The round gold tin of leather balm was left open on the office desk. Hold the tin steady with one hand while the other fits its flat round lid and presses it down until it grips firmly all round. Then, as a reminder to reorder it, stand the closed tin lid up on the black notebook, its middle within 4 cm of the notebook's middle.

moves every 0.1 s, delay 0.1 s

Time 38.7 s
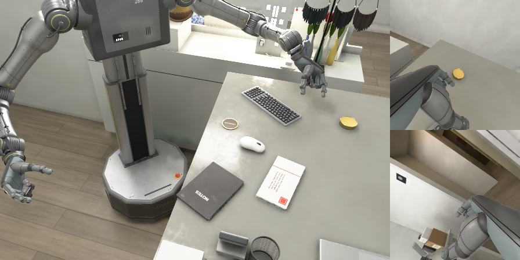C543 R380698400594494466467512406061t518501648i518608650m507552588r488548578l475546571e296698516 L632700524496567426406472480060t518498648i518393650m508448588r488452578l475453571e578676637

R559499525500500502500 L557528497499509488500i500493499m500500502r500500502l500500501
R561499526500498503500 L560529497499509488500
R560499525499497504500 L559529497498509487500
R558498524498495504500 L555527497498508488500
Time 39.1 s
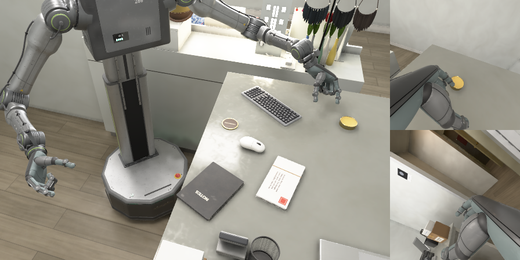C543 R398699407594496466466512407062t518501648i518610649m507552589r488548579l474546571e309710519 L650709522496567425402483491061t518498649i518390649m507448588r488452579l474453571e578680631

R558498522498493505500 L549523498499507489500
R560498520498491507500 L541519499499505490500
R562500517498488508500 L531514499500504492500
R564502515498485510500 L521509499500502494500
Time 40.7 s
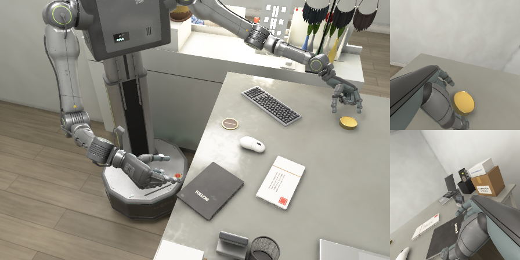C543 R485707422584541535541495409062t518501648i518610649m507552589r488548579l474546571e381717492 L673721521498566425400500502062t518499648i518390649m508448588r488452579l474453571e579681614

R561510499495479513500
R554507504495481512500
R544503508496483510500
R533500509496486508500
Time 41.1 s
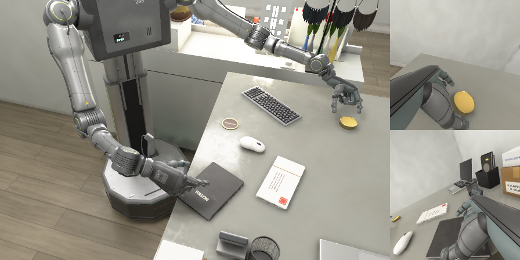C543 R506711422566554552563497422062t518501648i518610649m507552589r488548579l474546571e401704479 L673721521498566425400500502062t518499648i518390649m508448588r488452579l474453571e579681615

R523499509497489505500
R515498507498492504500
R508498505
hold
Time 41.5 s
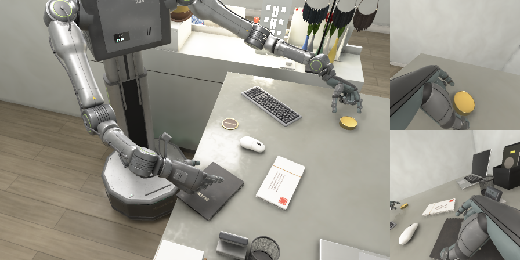C543 R515712425554561558574500433062t518501648i518610649m507552589r488548579l474546571e411695475 L673721521498566425400500502062t518499648i518390649m508448588r488452579l474453571e579681615

hold
hold
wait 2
L497497500
R497498501 L496496500
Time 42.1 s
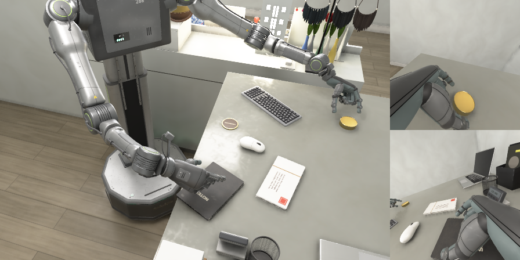C543 R516712426552562559575500434062t518501648i518610649m507552589r488548579l474546571e413694474 L673721521498566425400500502062t518499648i518390649m508448588r488452579l474453571e579681615

hold
hold
hold
hold
L499498495501501500500
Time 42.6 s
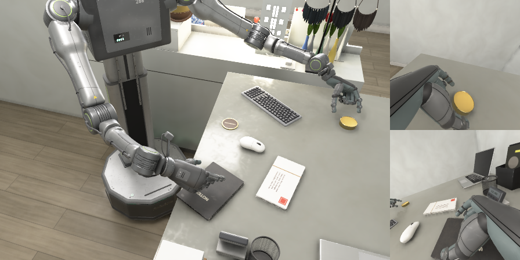C543 R516712426552562559575500434062t518501648i518610649m507552589r488548579l474546571e412694475 L673720521498566425400500502062t518499648i518390649m508448588r488452579l474453571e579681615

L500500488503501500500
L502504481506500500500
L502510477508500500500
L501516481507500499500
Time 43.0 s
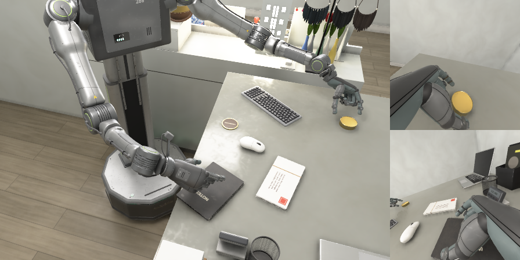C543 R516712426552562559575500434062t518501648i518610649m507552589r488548579l474546571e412694475 L673721518497568427400500503062t518499648i518390649m508448588r488452579l474453571e580681611

L500519488505500499500
L499518495
L498513499
L498507501501499500500
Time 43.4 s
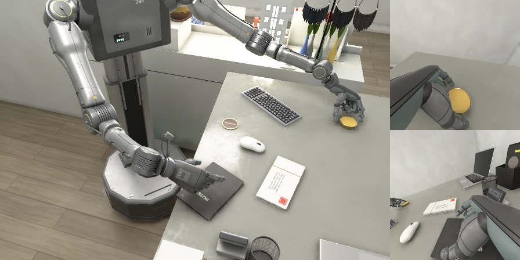C543 R516712426552562559575500434062t518501648i518610649m507552589r488548579l474546571e412694475 L674728513498573431400500504062t518499648i518390649m508448588r488452579l474453571e579681601

hold
hold
hold
Lt499500499
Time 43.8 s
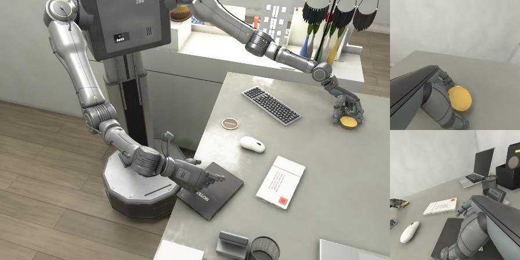C543 R516712426552562559575500434062t518501648i518610649m507552589r488548579l474546571e412694475 L675730513498573432400500503062t518499648i518390649m508448588r488452579l474453571e579681600

hold
hold
L497496501
L497495500t500495500i500504500
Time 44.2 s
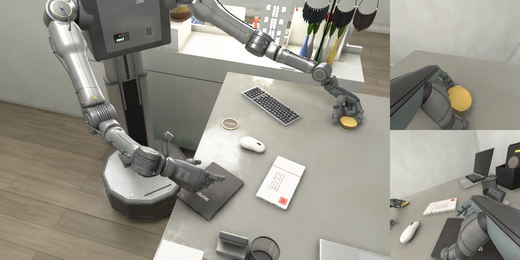C543 R516712426552562559575500434062t518501648i518610649m507552589r488548579l474546571e412694475 L675730513498573432400500503062t518499648i518390649m508448588r488452579l474453571e579681600

L498495501t500493500i500506500
Lt500493500
Lt500493500i500506500
Lt500494500i500506500
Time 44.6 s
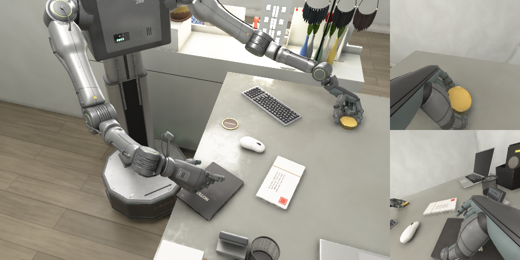C543 R516712426552562559575500434062t518501648i518610649m507552589r488548579l474546571e412694475 L675729513498573432400500503053t518492648i518395649m508448588r488452579l474453571e579681600

Lt500495500i500506500
Lt500495500i500505500
Lt500495500i500505500
Lt500497500i500503500
Lt500492500i500508500m500500498r500500498l501500498
Lt501488499i501512499m500500496r500500496l501500497
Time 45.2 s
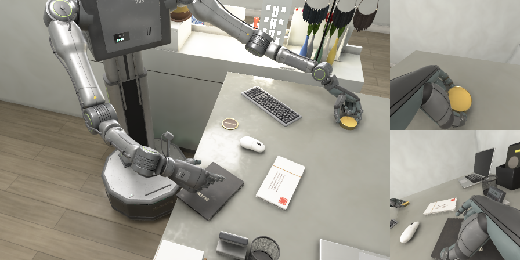C543 R516712426552562559575500434062t518501648i518610649m507552589r488548579l474546571e412694475 L675729513498573432400500503044t518487648i518401649m508448588r488452579l474453571e579681600

Lt501487499i501512499
L497496500t500486499i501513499m500500496r500500496l501499497
L497494500m500500496r500500497l501499497
L497489501m500500496r500500497l501499497
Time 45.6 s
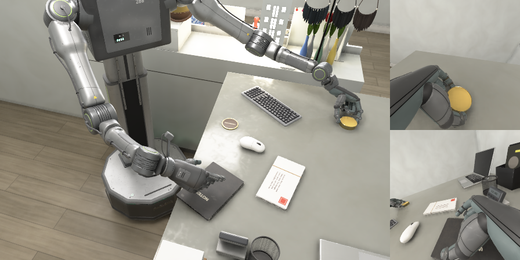C543 R516712426552562559575500434062t518501648i518610649m507552589r488548579l474546571e412694475 L674729513498573432400500503043t518486648i518403649m508448583r488452574l475453567e579681600

L498483501t501486499i501513499m500500496r500499497l500500497
L498478501
L498474501m500500496r500499497l500500497
L498476501
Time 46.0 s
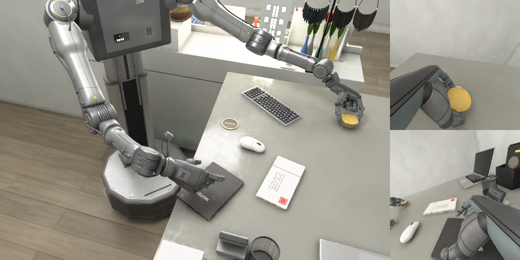C543 R516712426552562559575500434062t518501648i518610649m507552589r488548579l474546571e412694475 L674724512498573432400500503043t517486648i518403649m508448579r489452571l475452563e579681602

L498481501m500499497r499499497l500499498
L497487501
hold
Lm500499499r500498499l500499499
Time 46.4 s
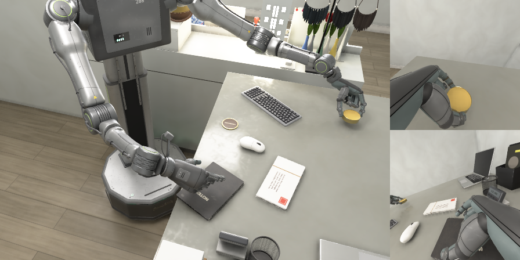C543 R516712426552562559575500434062t518501648i518610649m507552589r488548579l474546571e412694475 L674719513498573432400500503043t517486648i518403649m508447575r488451568l474452561e580679604

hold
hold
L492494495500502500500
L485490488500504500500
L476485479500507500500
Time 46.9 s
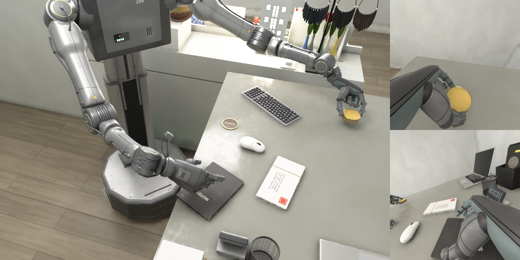C543 R516712426552562559575500434062t518501648i518610649m507552589r488548579l474546571e412694475 L674719512498573432400500503044t517486648i518403649m508446574r488449567l474451560e581679604

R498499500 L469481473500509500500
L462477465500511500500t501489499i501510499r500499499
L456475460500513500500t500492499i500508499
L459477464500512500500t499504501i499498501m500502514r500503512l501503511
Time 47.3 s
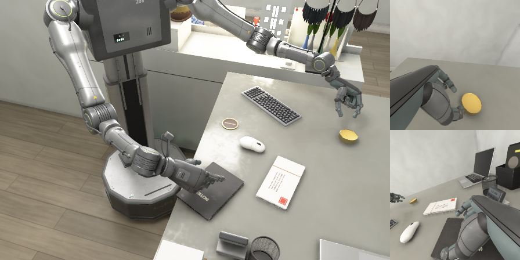C543 R516712426552562559575500434062t518501648i518610649m507552589r488548579l474546571e412694474 L665713504492573432401500512022t518472647i519416648m508446574r488449567l474451560e580680603

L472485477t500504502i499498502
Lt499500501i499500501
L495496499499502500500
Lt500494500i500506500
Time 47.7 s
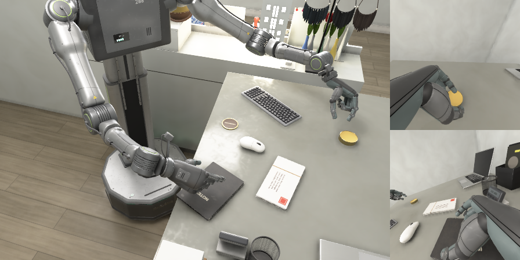C543 R516712426552562559575500434062t518501648i518610649m507552589r488548579l474546571e413694474 L655708495485574434402500522021t518472648i518417649m508449587r488452578l475454571e579680601

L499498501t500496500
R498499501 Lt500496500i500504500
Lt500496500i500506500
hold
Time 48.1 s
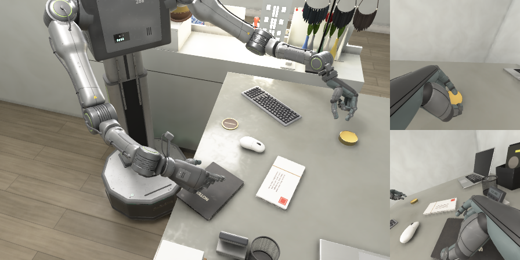C543 R516712426552562559575500434062t518501648i518610649m507552589r488548579l474546571e413694475 L655708495484573433403500523012t518466648i518423649m508449588r488452579l475454571e579680601

L498498501t500503500i500497500
L498497501t500508500i500491500
L498495501t500511500i500488500
Lt500511500i499488500
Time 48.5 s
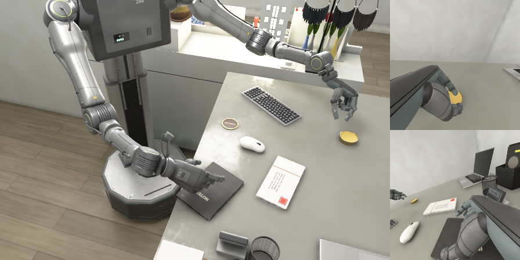C543 R516712426552562559575500434062t518501648i518610649m507552589r488548579l474546571e412694475 L655708495484573433403500523014t518467648i518423649m508448588r488452579l475454571e579680601

Lt500511500i499488500
Lt500511500i500489500
Lt500512500i500489500
Lt500512500i500489500
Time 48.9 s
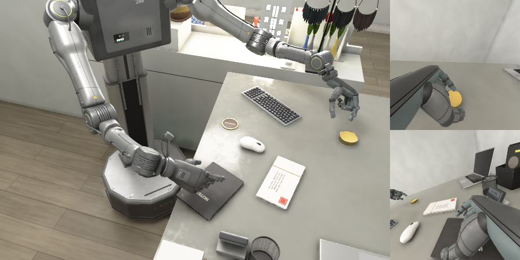C543 R516712426552562559575500434062t518501648i518610649m507552589r488548579l474546571e412694475 L655707495484573433403500523035t518481648i518407649m508448588r488452579l475454571e580680601

Lt500511500i500489500
Lt500511500i500489500
Lt500508500
hold
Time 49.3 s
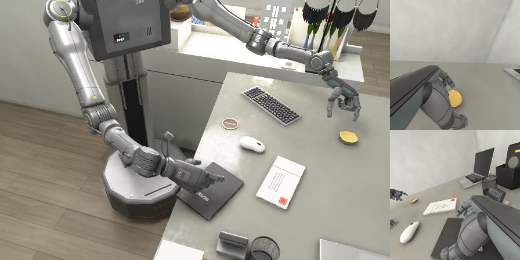C543 R516712426552562559575500434062t518501648i518610649m507552589r488548579l474546571e413694475 L655707495484573433403500523056t518495648i518393650m508448588r488452579l475454571e580680601

hold
L501501502499498500500
L505506504498496500500
L511512506497493500500
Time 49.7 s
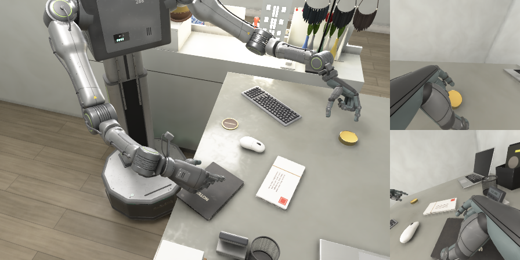C543 R516712426552562559575500434062t518501648i518610649m507552589r488548579l474546571e413694475 L655708495485573433402500522063t518500648i518390650m508448588r488452579l475454571e580680601

L517518508495490501500
L519520509494489501500
L519520509494488501500
L516516507495490500500
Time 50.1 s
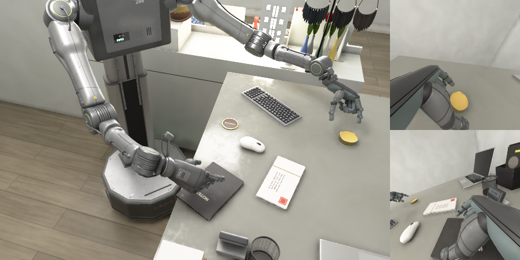C543 R516712426552562559575500434062t518501648i518610649m507552589r488548579l474546571e413694475 L661713497491569428401500512063t518500648i518390650m508448588r488452579l475454571e578682600

L511512506496492500500
L506506504
hold
L500500501
